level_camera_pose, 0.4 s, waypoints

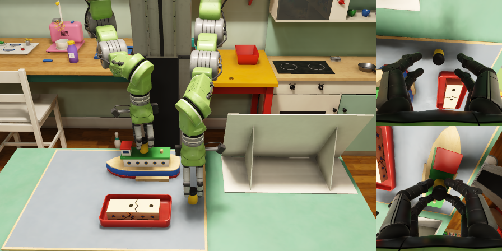R -148 680 1006, 0 100 0, -27 0 96, 18, tips 19 -17 146, 18 17 147, -18 17 146, -18 -17 146. L 10 724 853, 0 100 0, 1 0 -100, 68, tips 19 42 146, 18 -42 146, -18 -42 146, -18 42 146. Base. Camera 1585, 0 52 85, 100 0 0
R463670502500600500473500596018t500500500i500500500m500500500r500500500 L503681463500600500501500400068t500500500i500500500m500500500r500500500 B500500500

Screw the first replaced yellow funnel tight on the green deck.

R463670501500600500410500543018r500499500
